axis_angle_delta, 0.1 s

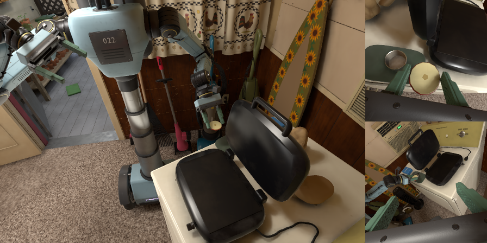R 327 -75 465, 23 82 -52, 88 -41 -25, 110. L 295 389 120, 68 18 -71, 27 -96 1, 58. Camera 928 214 702, -76 4 -65, 11 99 -7

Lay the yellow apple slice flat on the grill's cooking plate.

right position: 0.0 0.0 0.0
left position: 2.4 -4.1 1.1; rotation: -0.39 0.22 -0.89 1.1; gripper: 5.7
